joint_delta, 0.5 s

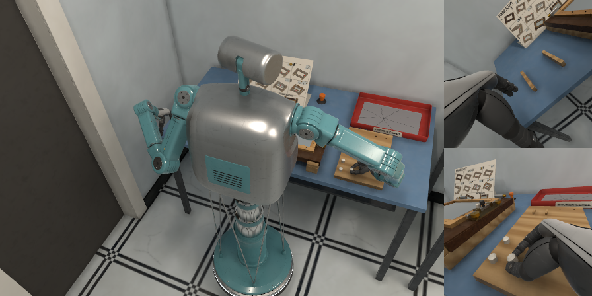R joints 12 68 -63 62 4 50 103, 309 -411 44, -6 75 -65, 100 7 0, 4, tips 15 33 124, 16 60 125, 7 44 66. L joints -33 9 71 130 67 -89 -38, 151 490 196, 0 0 -100, -100 0 0, 96, tips 15 12 123, 21 -106 124, 4 -106 125. Torso joints 425. Base. Camera -910 -423 1401, 60 35 -72, 41 -91 -9

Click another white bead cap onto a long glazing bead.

R535407487320485647538496t500504499i500497499m500500500 B500500500
